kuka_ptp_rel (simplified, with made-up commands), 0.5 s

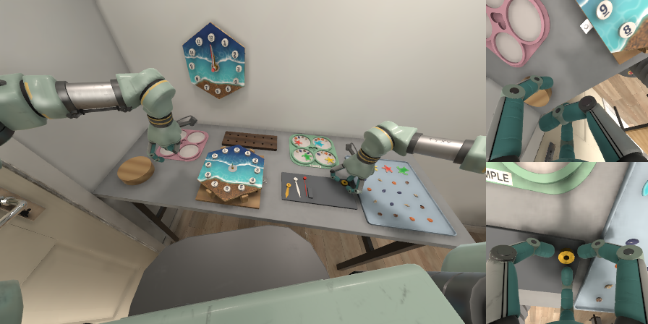R joints 98 76 -119 105 -117 81 -47, 397 -467 13, 0 0 -100, -60 -80 0, 37, tips 0 -28 133, 22 13 133, -22 13 133. L joints 104 31 -105 101 -122 105 -85, 519 176 151, 10 17 -98, -49 -85 -19, 46, tips 0 -29 102, 28 -16 147, -28 -16 147. Torso joints 379. Base. Camera 103 -13 560, 64 -10 -76, -15 -99 0

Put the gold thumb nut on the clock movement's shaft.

R: PTP_REL {A1 -0.46, A2 -0.15, A3 0.03, A4 -0.17, A5 0.03, A6 -0.50, A7 0.24}
R: GRIP(26.7)
R: SET_thumb({thumb_x 0.0, thumb_y 4.4, thumb_z -1.3})
R: SET_index({index_x -5.0, index_y -2.5, index_z -2.0})
R: SET_middle({middle_x 4.9, middle_y -2.9, middle_z -3.1})
